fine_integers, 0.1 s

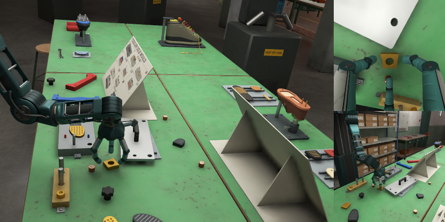R 486 -129 43, 0 0 -100, -31 -95 0, 68, tips 0 -42 153, 37 21 152, -37 21 152. Base. Camera 204 -1108 746, 40 80 -44, 91 -39 11
48623,-12872,4319,-31012,4955,-38,6834,0,-4236,15266,3680,2125,15221,-3685,2127,15212,0,0,0

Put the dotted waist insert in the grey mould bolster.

48722,-12850,2854,-31045,5072,50,6854,0,-4235,15271,3736,2099,15193,-3798,2150,15239,18,0,-2
